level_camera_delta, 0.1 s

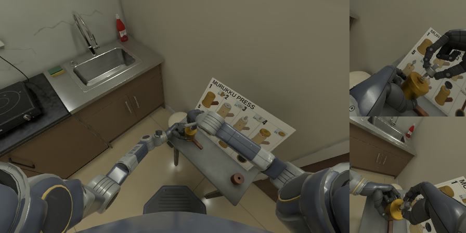R 86 624 345, -1 100 0, -22 0 98, 18, tips 15 31 124, 24 63 125, 6 64 125, -10 43 56, -22 42 51. L 79 716 348, 95 25 -17, -17 0 -99, 34, tips 16 -13 125, 16 -80 125, 6 -45 63, -10 -43 56, -22 -42 51. Base. Head 0 57. Camera 762, 0 84 54, 100 0 0

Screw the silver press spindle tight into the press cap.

R500502500500552498485t502515495i498492498m500491496r500500500l500500500 L500500500500500500485t504474496i502524495m500500500r500500500l501501501 B500500500
